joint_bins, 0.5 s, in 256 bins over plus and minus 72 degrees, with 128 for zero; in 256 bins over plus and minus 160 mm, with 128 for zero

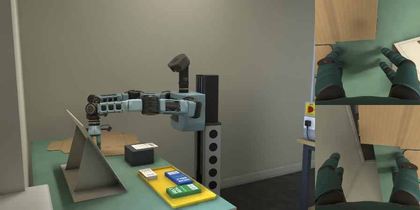R joints 94 24 -95 50 -95 95 114, 620 -260 26, 0 -20 -98, -1 98 -20, 112, tips 19 -66 131, 19 65 132, -19 65 132, -19 -66 131. L joints 101 24 -109 53 -84 90 117, 615 260 26, 0 19 -98, -2 98 19, 83, tips 19 37 131, 19 -63 132, -19 -65 131, -19 37 131. Torso joints 536. Base. Camera 590 1737 456, -20 -97 -13, -98 21 -1

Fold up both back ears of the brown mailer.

128 131 132 128 133 127 125 255 128 128 128 128 129 128 128 129 127 128 128 128 128 133 132 129 133 127 125 199 128 128 128 128 128 128 128 128 128 128 128 128 128 128 128 128
